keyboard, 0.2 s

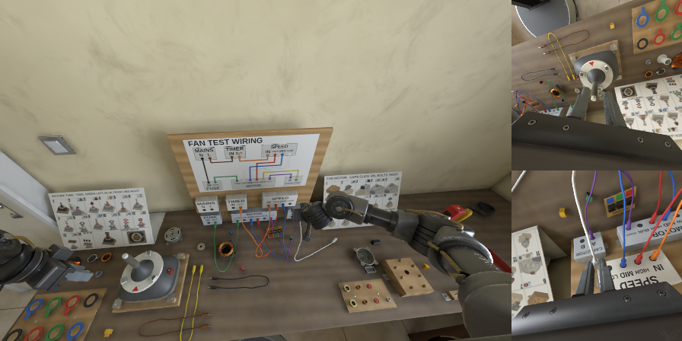R 198 668 452, -5 81 58, -100 -2 -6, 11. L -469 512 158, 9 98 18, -91 0 41, 28. Base. Camera 864, 0 67 75, 100 0 0

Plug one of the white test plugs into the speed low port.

R> a14 r17 w11 q1 l1 x11
